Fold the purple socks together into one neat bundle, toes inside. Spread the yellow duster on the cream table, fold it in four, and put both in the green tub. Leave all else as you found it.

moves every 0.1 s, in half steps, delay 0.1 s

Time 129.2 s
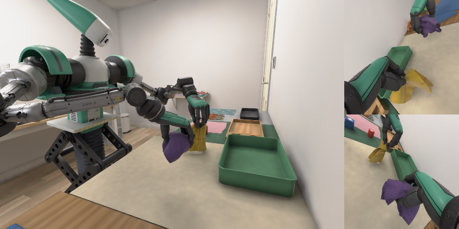C512 R501556382512599505588487546025t515527625i521568625m504566625r487562621l472563609e395517345 L527555438505599490455512589000t514462624i520447626m502448626r487453622l472451609e481533538

R531496508502508498500 L520498496498490500500
R555494512502514496500i500499500 L538498493496480498500
R574492516502518494500 L554498492496472496500
R590490521503522492500 L563498491496466496500
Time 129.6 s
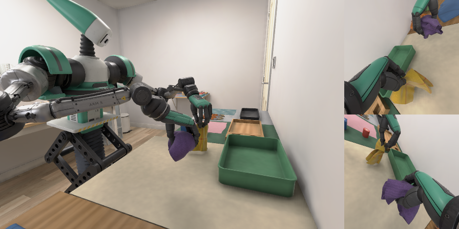C512 R507555383514599506590485542025t515527625i521568625m504566625r487562621l472563609e400518347 L531554437507599489449513585000t514462624i520447626m502448626r487453622l472451609e482533536

R596488522503526490500r500499500 L567496491494464494500
R600490520503526490500 L569496488494466494500e509498467
R600492518503526492500 L571498486494468494500e511496461
R601498514502526494500 L575504482496472494500e512496453
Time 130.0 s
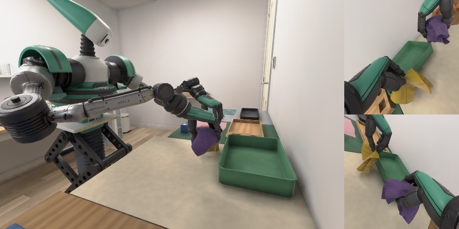C512 R527554387520598505594479526025t515527625i521568625m504566625r487561621l472563609e415521354 L545554435512598487431518570000t513462624i520447626m502448626r487453622l472451609e484534530

R603506508502528494500 L578512476495476492500e512496447
R600514500500526496500 L580518472495482492500
R592524495500524498500 L580522468496488494500
R578534494500520498500 L578528468498494494500
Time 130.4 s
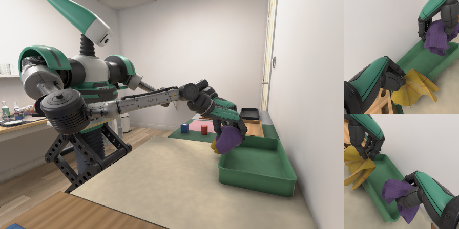C512 R548555389523597503597477508024t515527625i521568625m504566625r487561621l472563609e431520367 L561556431519597487420523556000t513462624i520447626m502448626r487453621l472451609e486532519

R562542493500518498500 L572534468498496496500
R542550495498512498500 L560542473
R528556496498508498500 L550548476
R514560497 L539554481
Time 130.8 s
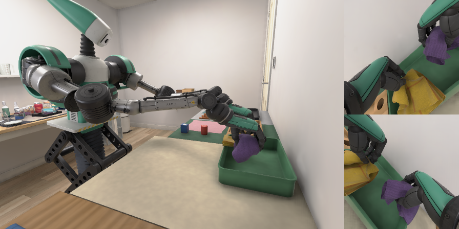C512 R561563387524597500597476496024t515527625i521568625m504566625r487561621l472563609e442518382 L576563425520597486419525553000t513462624i520447626m502448626r487453621l472451609e488528505

R506558498 L527558486
R502554498 L517556491
R500546500i500499500 L513548493
R500532502 L510534495500500498500
